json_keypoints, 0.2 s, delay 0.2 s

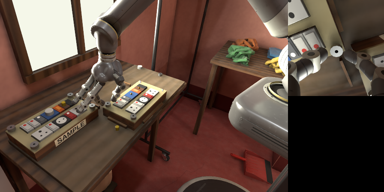R 560 326 103, 3 1 -100, 12 99 2, 28, tips 0 -27 176, 30 125 157, 0 24 178, -30 122 159. Camera 4 662 566, 59 -57 -57, -66 -75 7
{"arm": {"points": [556.8, 324.7, 223.3, 557.1, 302.5, 103.0, 562.9, 349.8, 103.7], "thumb": [0.0, -26.6, 175.7], "index": [30.3, 124.6, 157.1], "middle": [0.0, 24.4, 178.2], "ring": [-30.3, 122.4, 159.1]}}

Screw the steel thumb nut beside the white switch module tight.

{"arm": {"points": [565.2, 326.4, 219.9, 577.7, 308.4, 99.6, 545.8, 343.7, 100.4], "thumb": [0.0, -26.8, 175.6], "index": [30.3, 124.6, 157.4], "middle": [0.0, 24.3, 178.2], "ring": [-30.3, 125.2, 156.4]}}
